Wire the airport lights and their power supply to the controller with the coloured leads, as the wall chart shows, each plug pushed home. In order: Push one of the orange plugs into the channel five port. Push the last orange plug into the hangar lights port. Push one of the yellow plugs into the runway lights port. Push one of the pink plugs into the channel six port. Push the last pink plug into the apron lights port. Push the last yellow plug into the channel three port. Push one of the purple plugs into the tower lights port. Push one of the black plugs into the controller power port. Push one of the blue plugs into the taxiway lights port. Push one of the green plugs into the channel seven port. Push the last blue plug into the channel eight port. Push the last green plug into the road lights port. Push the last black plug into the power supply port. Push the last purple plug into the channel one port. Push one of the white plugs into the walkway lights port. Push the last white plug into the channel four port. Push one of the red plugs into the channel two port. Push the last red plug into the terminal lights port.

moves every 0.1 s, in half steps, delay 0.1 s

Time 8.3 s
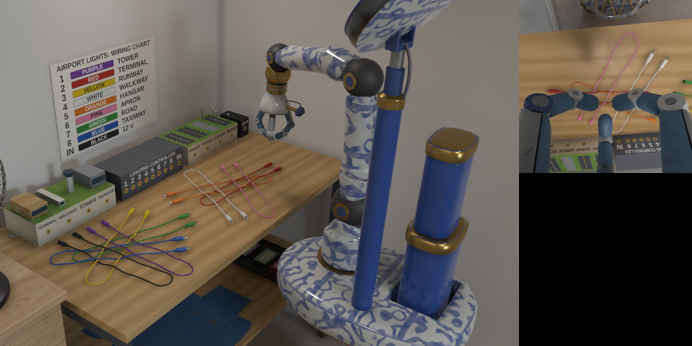C527 R516686668496600501404497471019t500483633i515508632m485508632e566615602

R412530507492584509500
R411532503489586509500
R412536501487586507500
R414536497486584509500
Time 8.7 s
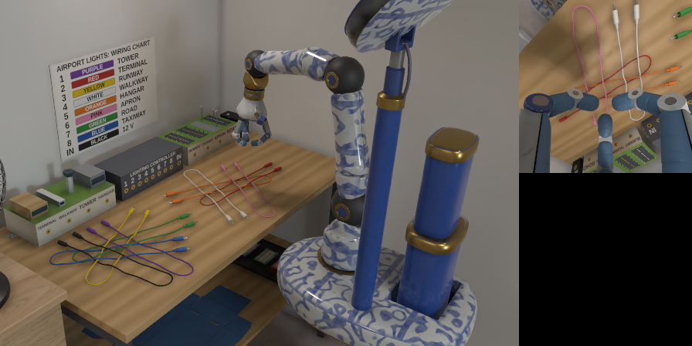C527 R498692669491600499405492530019t500483633i515508632m485508632e556617610

R414538494485582507500e458516532
R418536493483580506500e461518532
R425536491483576506500e462518527
R431534488483572506500e465518522
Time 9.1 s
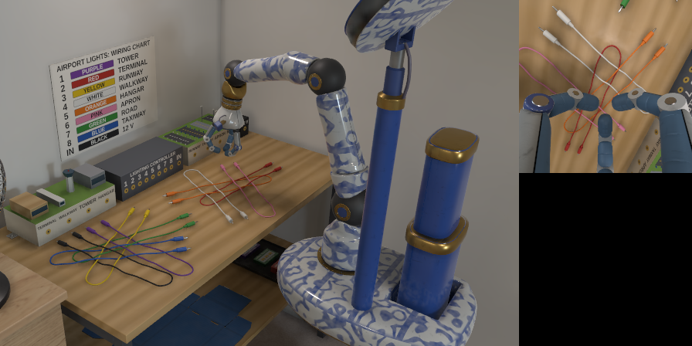C527 R480700668485599495439495579019t500483633i515508632m485508632e546620617

R438532487482564505500e468518519
R445528488483556503500e472516517
R455524489486548503500e478514514
R465520491487540502500e483512512
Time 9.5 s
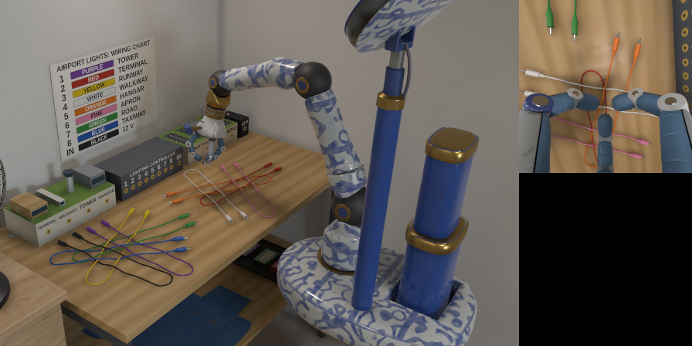C527 R466707666480598491481505598019t500483633i515508632m485508632e539624621

R474516492490530502500e486510509
R482510496494520500500e492504506
R491504497497510500500e496502501
hold
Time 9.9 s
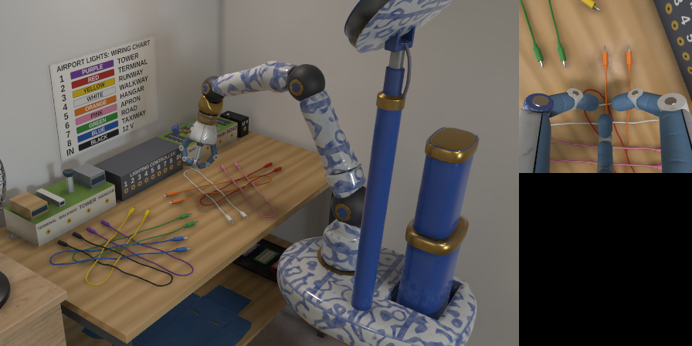C527 R460711664477597489505512599019t500483633i515508632m485508632e536627623

hold
hold
hold
R489518509497500503500
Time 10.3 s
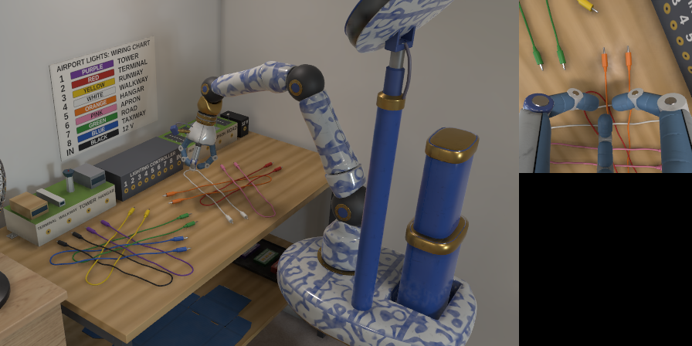C527 R460711664477597489506513599019t500483633i515508632m485508632e535627623

R475538517494500503500
R465554525493500502500
R465556525492500503500
R468550522493500504500
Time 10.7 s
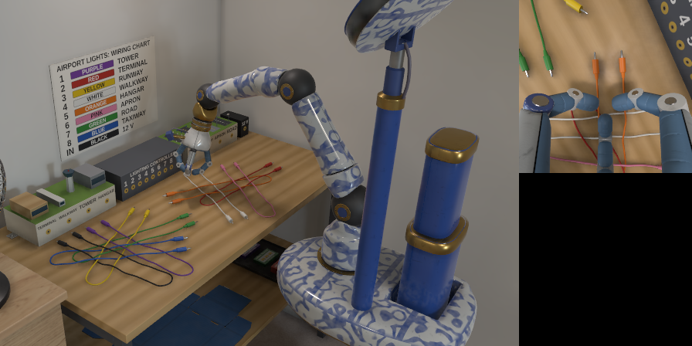C527 R454719668476596485506517598019t500483633i515508632m485508632e531631628

R475538517494500503500
R486522509
hold
hold
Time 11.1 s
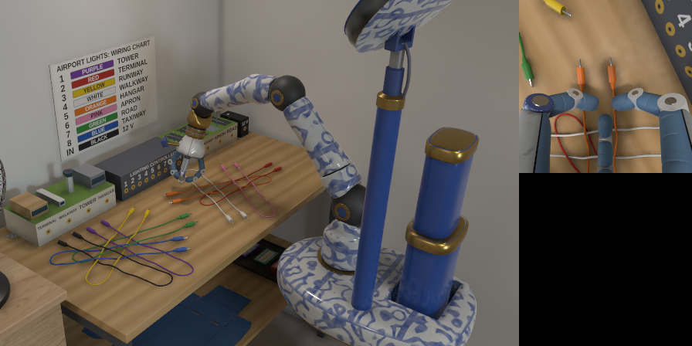C527 R450726671475595481505521598019t500483633i515508632m485508632e525638634

R500498500
Rm508496502
Rm509495499
Rm513493490
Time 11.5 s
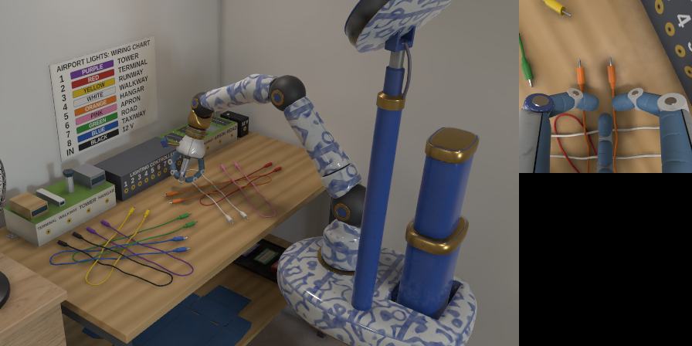C527 R450726671475595481505521598017t500483633i515508632m487507634e525638634

Rm513493489
Rm512493488
Rm511494487
Rm510494487
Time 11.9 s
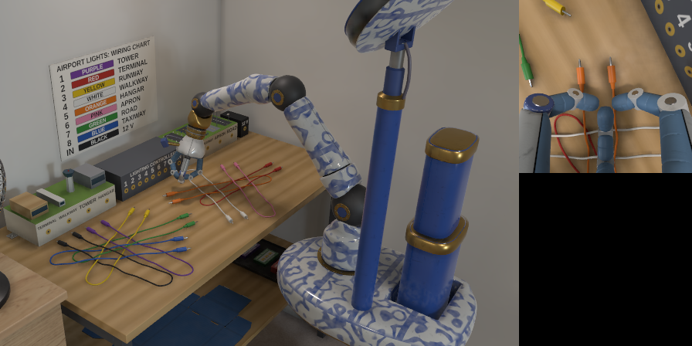C527 R450726671474595481505521598009t500483633i515508632m502499622e525638634

Rm509495486
Rm508496486
Rm507496486
Rm506496488
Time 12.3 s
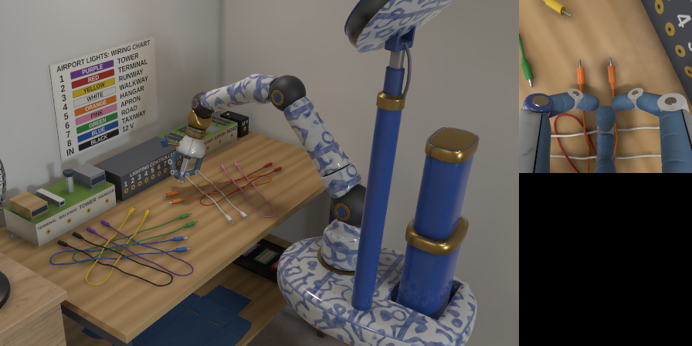C527 R450726671474595481505521598017t500483633i515508632m513493606e525638634

Rm504497492
hold
R500502500
R496510501500496500500
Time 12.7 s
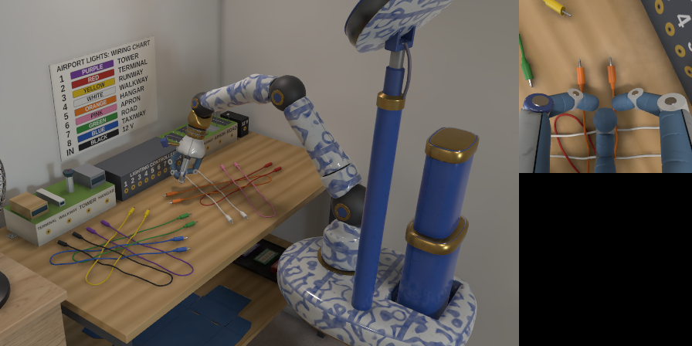C527 R450726671474595481505521598021t500483633i515508632m517490596e525638634

R492520500500492500500
R486528500500490500500
R486532500500490500500
R487532502500490500500
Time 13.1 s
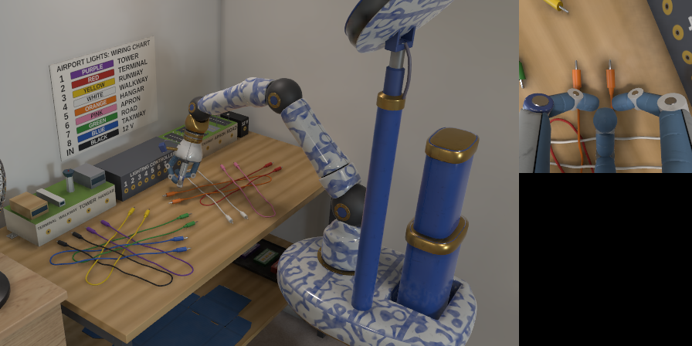C527 R448730671476595480500521598021t500483633i515508632m518490596e523641636

R492528500
R494524500501496501500
R497520500
R500510500
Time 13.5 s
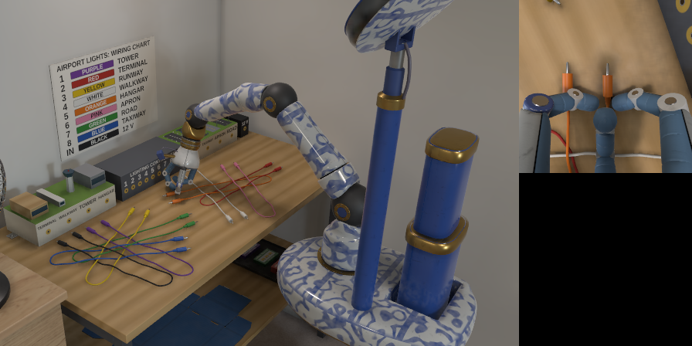C527 R446736671477595479495520598021t500483633i515508632m518490596e520644638

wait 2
R500500500
hold
R500502500
R500504500
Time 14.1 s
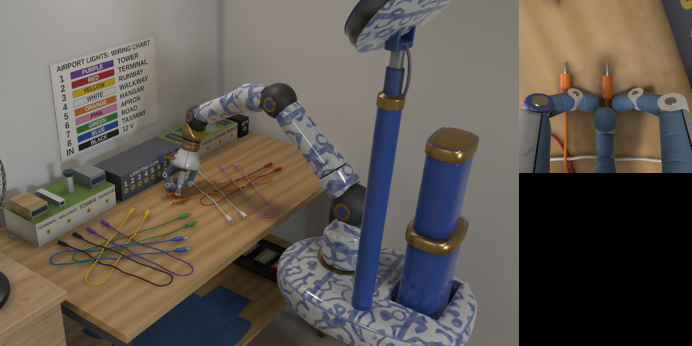C527 R446737671476595479495520598021t500483633i515508632m518490596e520645638

R500504500
R500504500
hold
R500500500
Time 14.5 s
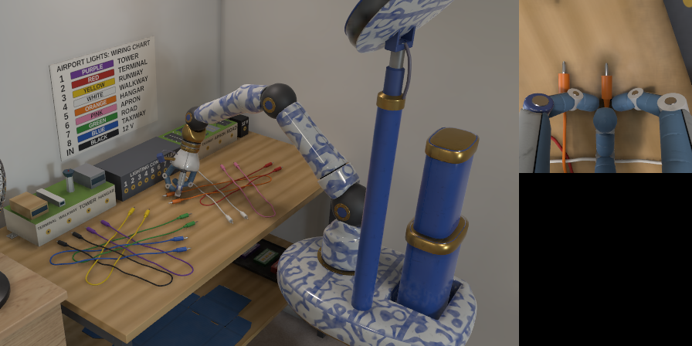C527 R446738671476595479495520598021t500483633i515508632m518490596e520645638

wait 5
R500498500
hold
hold
hold
hold
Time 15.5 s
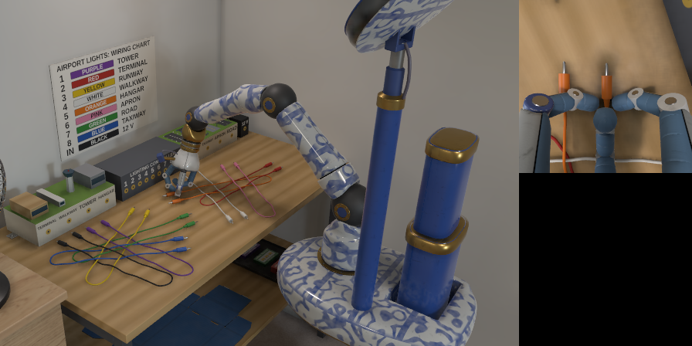C527 R446738671476595479495520598021t500483633i515508632m518490596e520645638

hold
hold
hold
hold
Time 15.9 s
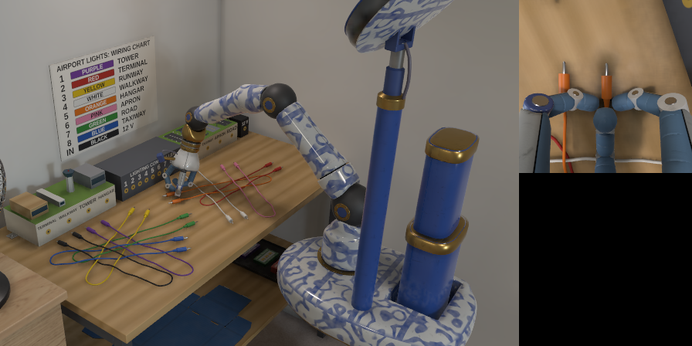C527 R446738671476595479495520598021t500483633i515508632m518490596e520645638

hold
Rt500502502i498499500
Ri496498498
Rt500505498
Rt500506497i496498498
Rt500506497i497498498
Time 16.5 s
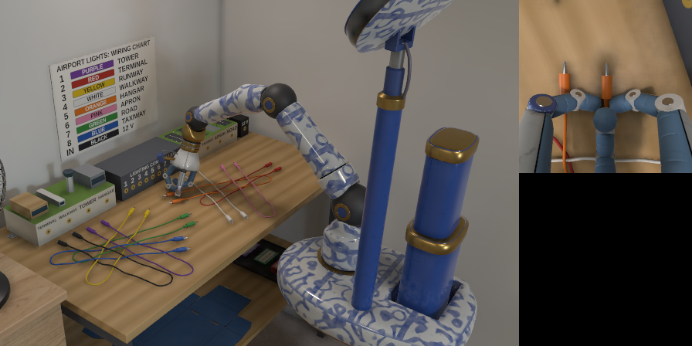C527 R446738671476595479495520598016t500486633i512507631m518490596e520645638

Rt500506498i497498499
Rt500506497i497498498
Rt500506497
Rt500506497
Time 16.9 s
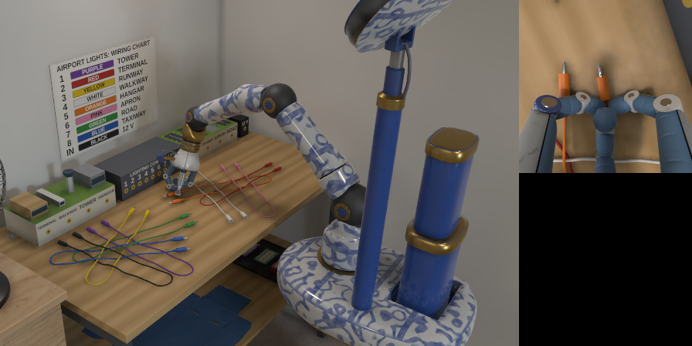C527 R446738671476595479495520598011t500492631i511507631m518490596e520645638

Rt500506497
hold
Rt500506496
R501496499500502500500
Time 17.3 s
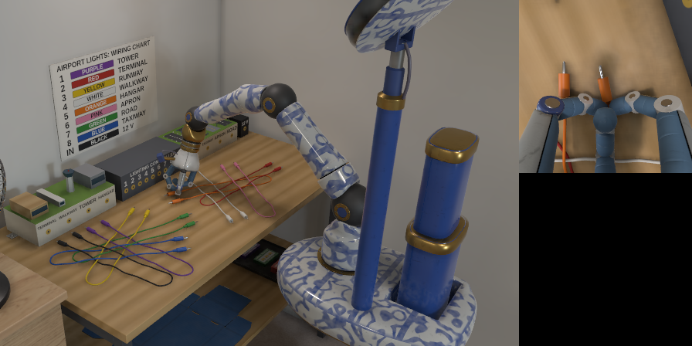C527 R446738671476595479495520598010t500494630i510508631m518490596e520645638

R506480494500510500500
R513460490500520500500
R522452483500538503500
R529456478503556506500
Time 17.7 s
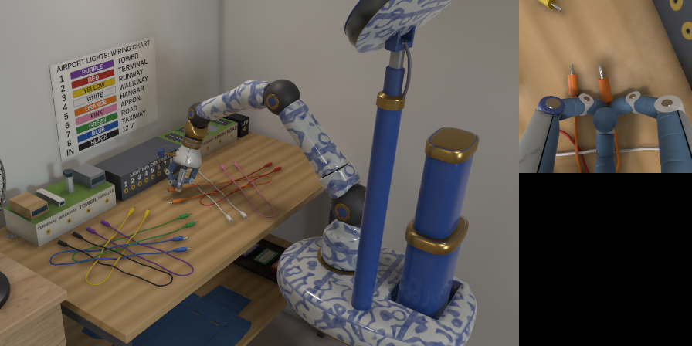C527 R448732669474595482506520598010t500495630i510508631m518490596e522641636

R527470478504570510500
R517484483506576514500
R499494496506576523500
R482500507506572525500
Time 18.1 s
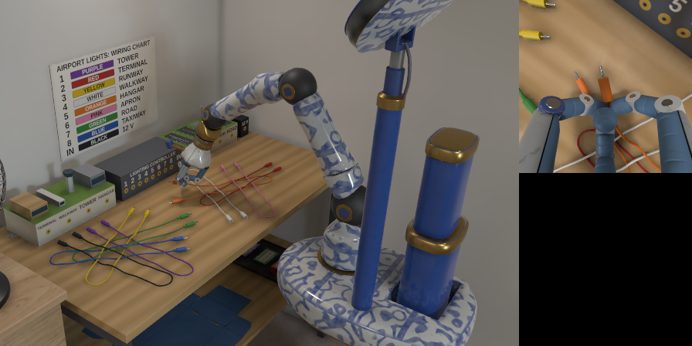C527 R452727666461592501551520584010t500495630i511509631m518490596e531629623

R468510519506566520500
R457520525503558508500
R454524525500544497500
R461524523497532489500
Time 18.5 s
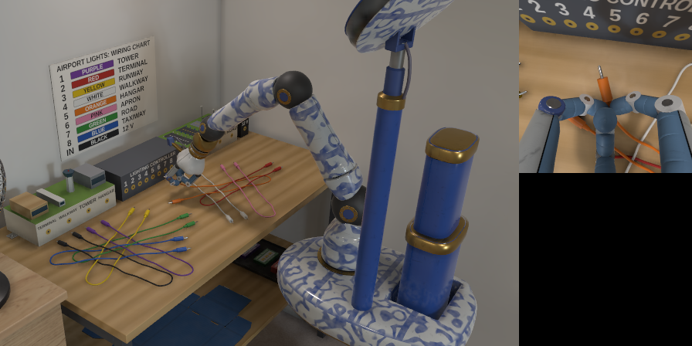C527 R445730671456587523580526554010t500496630i511509631m518490596e527629615

R476514516
R490506504500506497500
hold
hold
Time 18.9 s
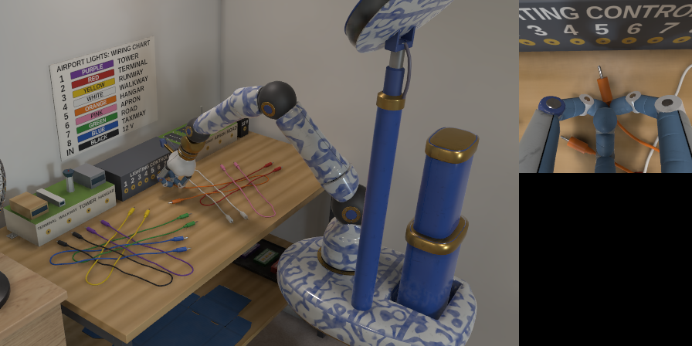C527 R441732673463589526586523545010t500496630i511508631m518490596e517635612

hold
hold
hold
R496500504499502496500
R490500507497506494500
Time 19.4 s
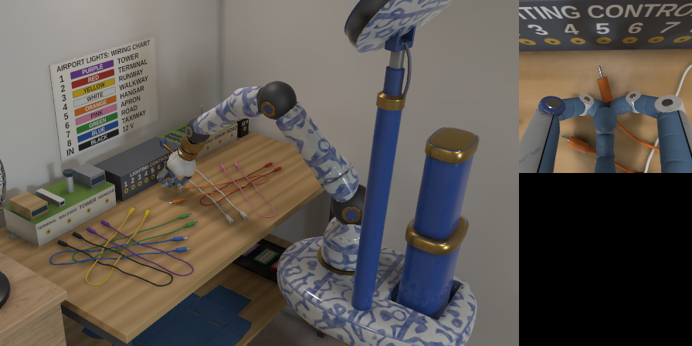C527 R441732673463589526586523545010t500496630i511508631m518490596e517635612

R485502510496508493500
R485500510494510492500
R485500510494508492500
R486500509494508494500
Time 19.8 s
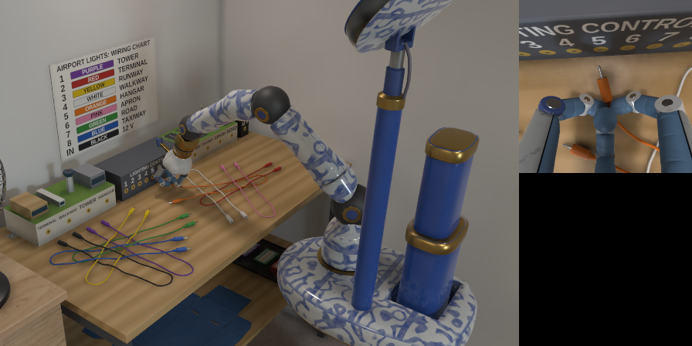C527 R438732675469592525590520540010t500496630i511508631m518490596e513638612

R489500509496506496500
R492502506496506496500
R492500506
R492500506500500500500
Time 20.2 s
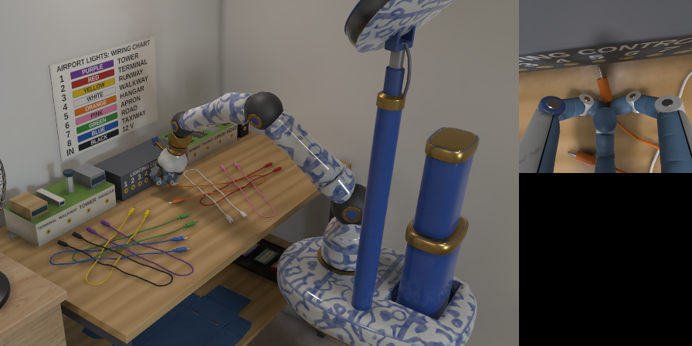C527 R436733677474594523592518535010t500496630i511508631m518490596e509642613

R492496503506490508500
R491492497513482515500
R493492496514478520500
R493496499513478518500i498496498
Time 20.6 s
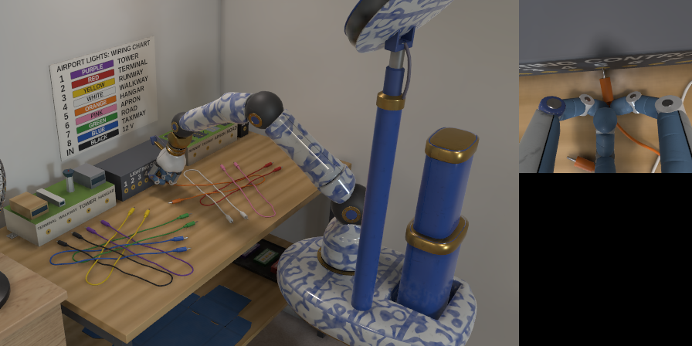C527 R434732677468591525589520541010t500496630i511509631m518490596e511641613

R496496501507486513500t500502498
Ri499495499
hold
R499500501
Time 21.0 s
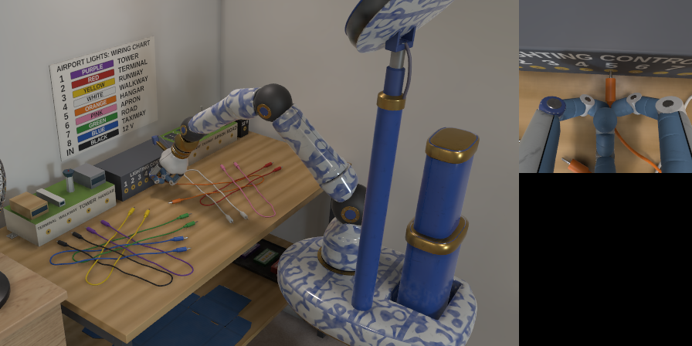C527 R433731677457587526582525551010t500496629i510510630m518490596e515638615

Ri500496499
hold
hold
hold
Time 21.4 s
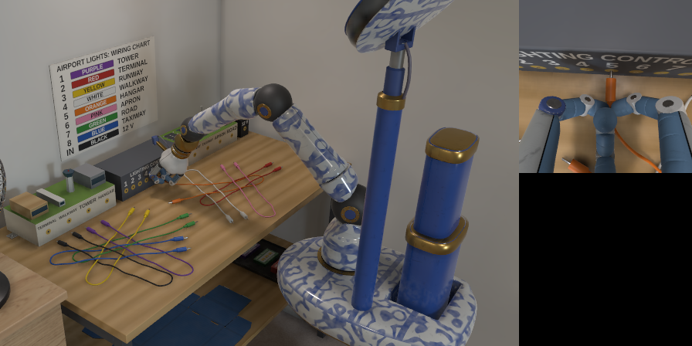C527 R433731677457587526582525551010t500496629i510510630m518490596e515637615

R499500501500498500500
R496500504500490500500
R493500507500482500500
R490500507500478500500
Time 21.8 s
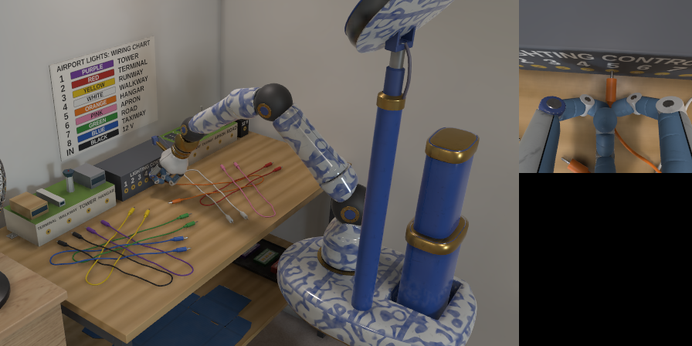C527 R433731677457587525581525553010t500496629i510511630m518490596e515637616

R489502506500480500500
R489500506
R487500507
R486500509500498500500
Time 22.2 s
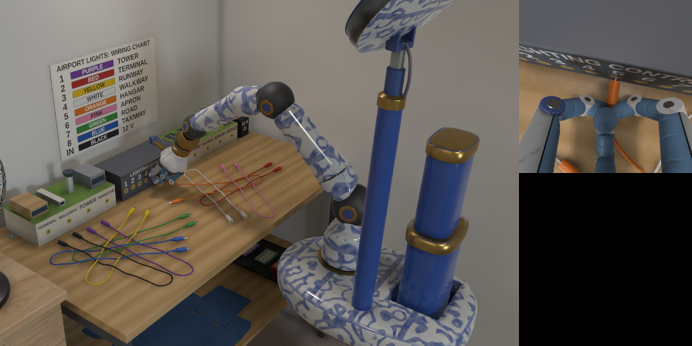C527 R432732677454587520574525563010t500496629i508512629m518490596e517638621

R485502510
R485502510
R486502512
hold
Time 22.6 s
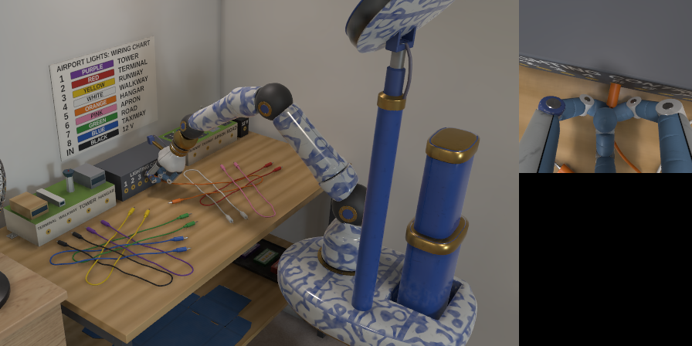C527 R430732678454587519573525563010t500496629i506513627m518490596e516640622

Rt500501499i502496501
R494500506
R497500503
R501500501
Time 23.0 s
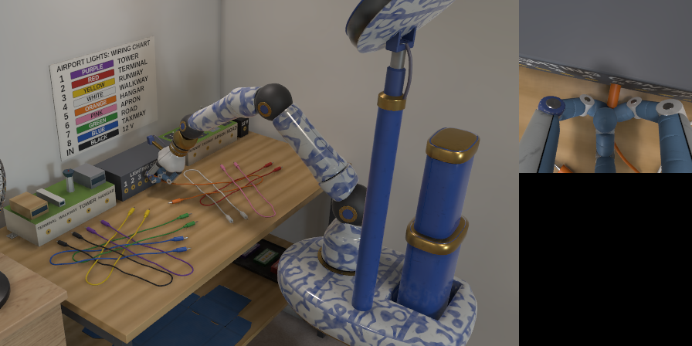C527 R430732678454586519573525563010t500496629i506513627m518490596e516640622

R504498499
R508498497
R510500496
hold
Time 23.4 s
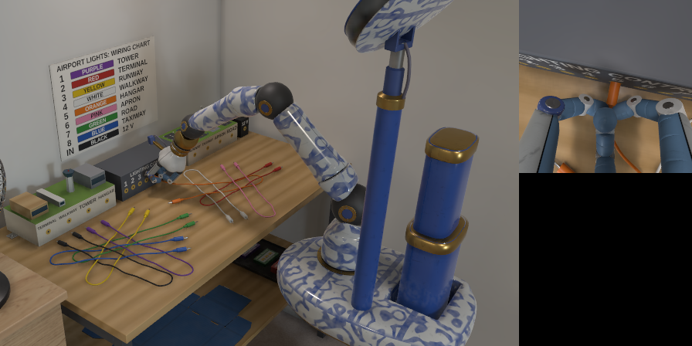C527 R431732678454586520573525563010t500495629i508512629m518490596e516639622

Ri498497499
hold
Rt500501499i498497498
hold
hold
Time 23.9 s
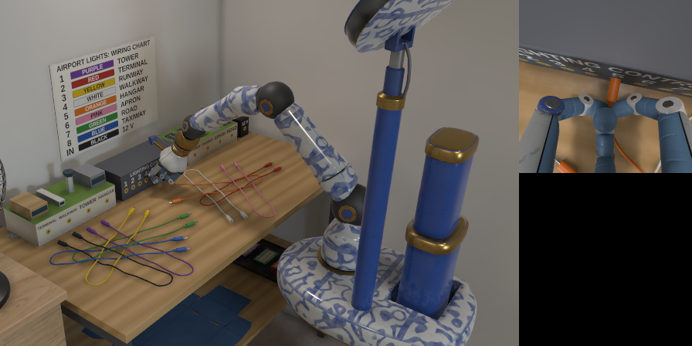C527 R431732678454587519573525563011t500495629i509511630m518490596e517638622

Rt500490504i502497504m483510528
R503496497t500484504i506499504m472516534
R517480488500494500500t500483504i507499504m474515528
R534464477499484499500t500494501i507498502m476514517
R557456461498470493500t500501499i505497500
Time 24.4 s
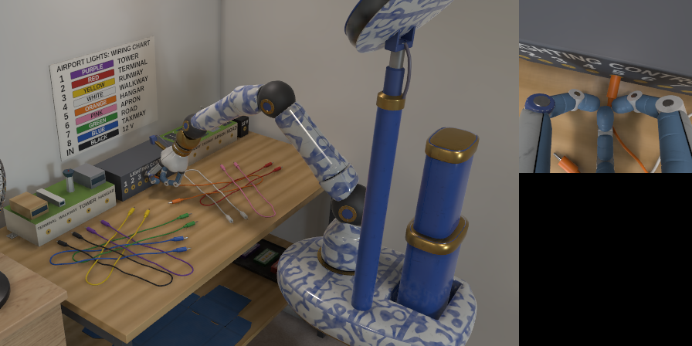C527 R433730677454587519572525564010t500481633i514511634m497501625e518637621

R576464451497456486500i501499499m492505505
R581478445494440480500i498501499m498502502
R577492449491428475500t500501500
R553502465493428476500
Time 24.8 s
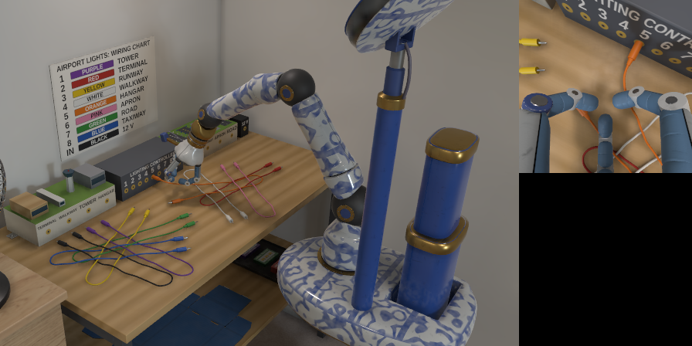C527 R447723667457590504552521583021t500482632i517508633m484509633e531628621

R528510483493434482500
R511526494494446489500
R504536499496458496500
R501526499499476499500
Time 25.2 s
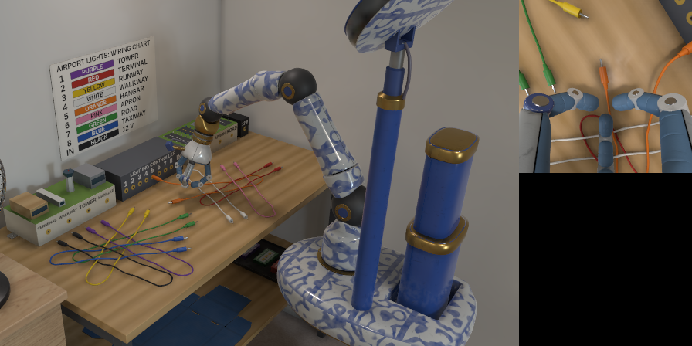C527 R455726661473595484513520597020t500482633i515509633m485509633e530631627

hold
R500500500
hold
Rm507495502
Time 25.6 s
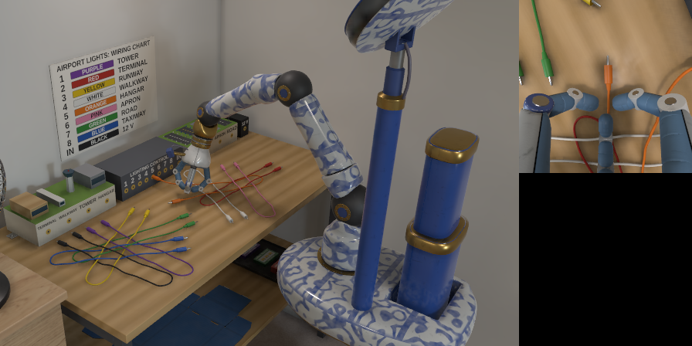C527 R455729661475595481502520598020t500482633i515509633m485509633e529633629

Rm509494498
Rm513492490
Rm513493489
Rm512493488
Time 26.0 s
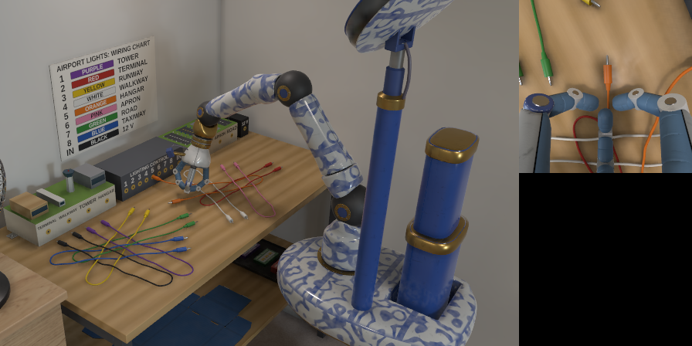C527 R455729661475595481503520598011t500482633i515509633m495503629e529633629

Rm511494487
Rm510494487
Rm509495486
Rm508496486
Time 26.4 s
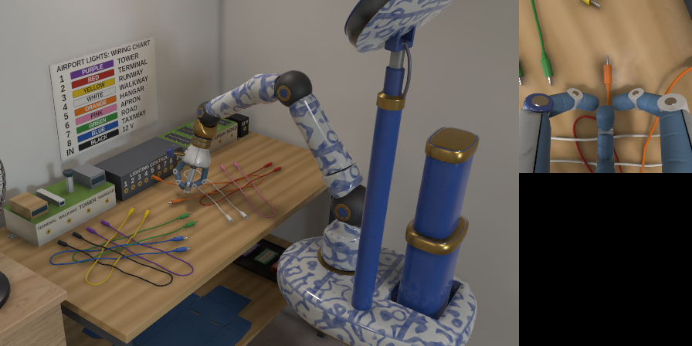C527 R455729661475595481503520598014t500483633i515509633m508495614e529633629

Rm507496486
Rm506496487
hold
hold
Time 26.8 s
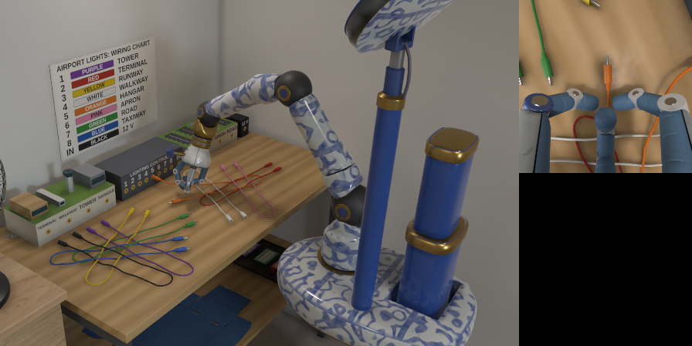C527 R455729661475595481503520598020t500483633i515509633m516491598e529633629

R494510497500498500500
R487520493500496500500
R486526492500496500500
R489526492500496500500
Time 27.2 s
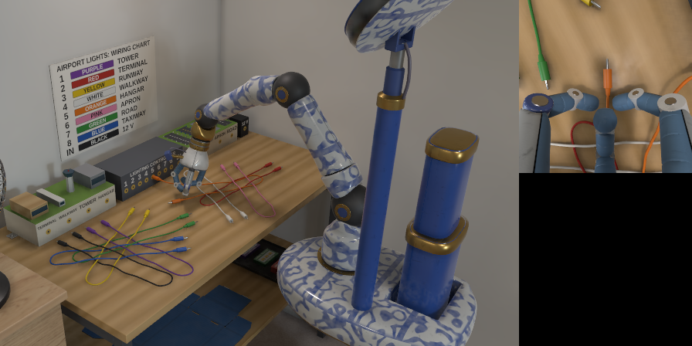C527 R453732660476595481501520598021t500483633i515509633m518490595e527634630

R493524496
R496520499
R500512500
hold
